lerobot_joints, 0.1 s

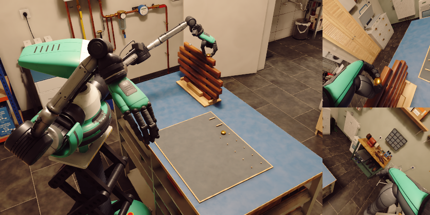R joints 151 50 -96 80 -92 113 -130, 430 -321 594, 0 0 -100, 88 -48 0, 96, tips 15 -12 123, 21 106 124, 4 106 125, -13 107 122, -28 104 102. L joints 75 80 -38 55 76 -80 -16, 443 703 317, -1 1 -100, -97 -25 0, 19, tips 16 -31 124, 23 -64 125, 6 -66 125, -10 -40 59, -21 -41 53. Torso joints 310. Base. Camera 692 -888 1096, -27 77 -58, 95 30 -5
{"right_j1.pos": 151.0, "right_j2.pos": 49.8, "right_j3.pos": -96.1, "right_j4.pos": 80.3, "right_j5.pos": -91.9, "right_j6.pos": 112.8, "right_j7.pos": -129.8, "right_grip.pos": 100, "right_thumb_x.pos": 15.0, "right_thumb_y.pos": -12.0, "right_thumb_z.pos": 123.1, "right_index_x.pos": 21.1, "right_index_y.pos": 105.6, "right_index_z.pos": 124.2, "right_middle_x.pos": 4.0, "right_middle_y.pos": 106.3, "right_middle_z.pos": 125.3, "right_ring_x.pos": -12.5, "right_ring_y.pos": 106.7, "right_ring_z.pos": 121.6, "right_little_x.pos": -28.1, "right_little_y.pos": 104.4, "right_little_z.pos": 102.2, "left_j1.pos": 75.0, "left_j2.pos": 80.5, "left_j3.pos": -37.8, "left_j4.pos": 55.4, "left_j5.pos": 76.2, "left_j6.pos": -79.7, "left_j7.pos": -16.1, "left_grip.pos": 19, "left_thumb_x.pos": 16.3, "left_thumb_y.pos": -31.4, "left_thumb_z.pos": 124.0, "left_index_x.pos": 23.3, "left_index_y.pos": -64.3, "left_index_z.pos": 125.1, "left_middle_x.pos": 6.2, "left_middle_y.pos": -65.6, "left_middle_z.pos": 124.8, "left_ring_x.pos": -9.6, "left_ring_y.pos": -39.9, "left_ring_z.pos": 58.9, "left_little_x.pos": -21.2, "left_little_y.pos": -40.6, "left_little_z.pos": 53.2, "t1.pos": 309.9, "forward.pos": 0.0, "left.pos": 0.0, "turn_left.pos": 0.0}

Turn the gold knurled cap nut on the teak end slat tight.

{"right_j1.pos": 151.1, "right_j2.pos": 49.9, "right_j3.pos": -96.1, "right_j4.pos": 80.4, "right_j5.pos": -91.9, "right_j6.pos": 112.9, "right_j7.pos": -129.9, "right_grip.pos": 100, "right_thumb_x.pos": 14.9, "right_thumb_y.pos": -12.0, "right_thumb_z.pos": 123.1, "right_index_x.pos": 21.1, "right_index_y.pos": 105.6, "right_index_z.pos": 124.2, "right_middle_x.pos": 3.9, "right_middle_y.pos": 106.3, "right_middle_z.pos": 125.3, "right_ring_x.pos": -12.6, "right_ring_y.pos": 106.7, "right_ring_z.pos": 121.6, "right_little_x.pos": -28.2, "right_little_y.pos": 104.3, "right_little_z.pos": 102.2, "left_j1.pos": 79.1, "left_j2.pos": 77.0, "left_j3.pos": -36.5, "left_j4.pos": 48.2, "left_j5.pos": 77.5, "left_j6.pos": -83.4, "left_j7.pos": -29.3, "left_grip.pos": 16, "left_thumb_x.pos": 16.3, "left_thumb_y.pos": -32.0, "left_thumb_z.pos": 124.0, "left_index_x.pos": 23.9, "left_index_y.pos": -63.9, "left_index_z.pos": 125.1, "left_middle_x.pos": 6.2, "left_middle_y.pos": -65.1, "left_middle_z.pos": 124.3, "left_ring_x.pos": -9.6, "left_ring_y.pos": -39.9, "left_ring_z.pos": 60.3, "left_little_x.pos": -21.0, "left_little_y.pos": -40.5, "left_little_z.pos": 54.5, "t1.pos": 309.8, "forward.pos": 0.0, "left.pos": 0.0, "turn_left.pos": 0.0}
